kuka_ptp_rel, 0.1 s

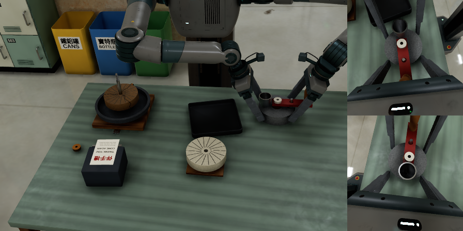R joints 89 -1 -97 98 -98 57 11, 475 255 26, 0 45 -89, 100 1 0, 107. L joints 110 78 -122 116 -68 62 -60, 475 365 30, 1 -45 -89, -100 -2 0, 107. Torso joints 598. Base. Camera 1606 220 961, -74 -19 -65, -18 98 -9

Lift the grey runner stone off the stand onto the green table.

R: PTP_REL {A1 0.27, A2 0.34, A3 0.32, A4 0.32, A5 0.41, A6 0.21, A7 0.13}
R: GRIP(111.8)
L: PTP_REL {A1 0.25, A2 0.23, A3 0.29, A4 -0.27, A5 0.29, A6 0.67, A7 -0.29}
L: GRIP(107.2)
